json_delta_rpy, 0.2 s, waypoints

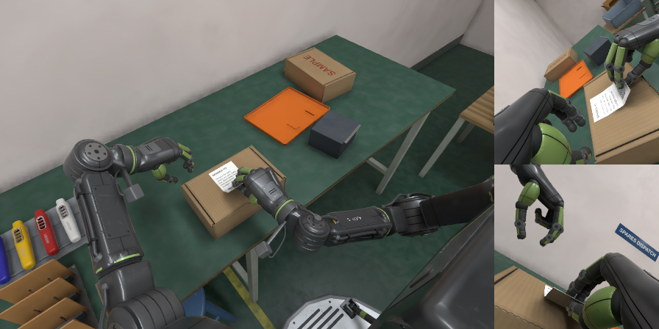R 492 56 858, 76 7 -64, 64 -4 76, 0, tips 15 40 123, 23 52 125, 6 53 124, -10 43 57, -22 41 52. L 582 165 906, 6 -26 -96, -10 96 -27, 28, tips 15 -25 124, 24 -68 126, 6 -68 126, -10 -40 66, -22 -39 60. Base. Camera 136 282 1445, 52 -37 -77, -61 -79 -3

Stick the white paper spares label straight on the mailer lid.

{"right": {"position": {"x": -0.1, "y": 0.1, "z": 0.0}, "rotation": {"roll": 0.0, "pitch": 0.1, "yaw": 0.0}, "thumb": {"thumb_x": 0.9, "thumb_y": 4.4, "thumb_z": -1.5}, "index": {"index_x": 0.0, "index_y": -2.2, "index_z": -0.6}, "middle": {"middle_x": -0.1, "middle_y": -1.4, "middle_z": -0.5}, "ring": {"ring_x": -0.1, "ring_y": 0.2, "ring_z": -0.1}, "little": {"little_x": 0.5, "little_y": -0.8, "little_z": 0.7}}, "left": {"position": {"x": -0.4, "y": 0.0, "z": -0.2}, "rotation": {"roll": 0.1, "pitch": 0.0, "yaw": 0.0}, "thumb": {"thumb_x": 0.5, "thumb_y": -0.2, "thumb_z": 0.5}, "index": {"index_x": 0.2, "index_y": -0.1, "index_z": 0.3}, "middle": {"middle_x": 0.0, "middle_y": 0.3, "middle_z": -0.3}, "ring": {"ring_x": 0.0, "ring_y": 0.0, "ring_z": 0.1}, "little": {"little_x": 0.2, "little_y": 0.0, "little_z": 0.1}}, "base": {"forward": 0.0, "left": 0.1, "turn_left": 0.0}}
